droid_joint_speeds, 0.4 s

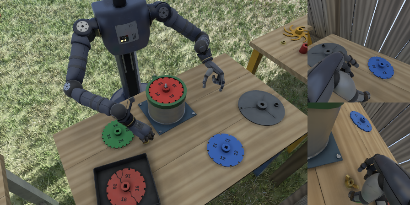R joints 60 29 -59 76 68 -60 -12, 644 -105 51, 0 0 -100, 67 75 0, 35, tips 15 12 124, 16 81 125, 6 44 74, -10 40 66, -21 39 60. L joints 20 48 -12 122 25 -74 98, 582 300 179, 56 -48 -68, -65 -76 0, 46, tips 15 -5 124, 15 -88 126, 6 -44 74, -10 -40 66, -21 -40 59. Torso joints 606. Base. Camera 1188 -210 1022, -59 18 -79, 36 93 -6

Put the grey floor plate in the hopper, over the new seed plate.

[0.00, 0.00, 0.00, 0.00, 0.00, 0.00, 0.00, 0.63, 0.000, 0.000, 0.000, 0.000, 0.000, 0.000, 0.000, 0.000, 0.000, 0.000, 0.000, 0.000, 0.000, 0.000, 0.000, -0.10, -0.02, 0.16, -0.51, -0.17, 0.29, 0.01, 0.52, 0.000, 0.000, 0.000, 0.000, 0.000, 0.000, 0.000, 0.000, 0.000, 0.000, 0.000, 0.000, 0.000, 0.000, 0.000, 0.000, 0.000, 0.000, 0.000]
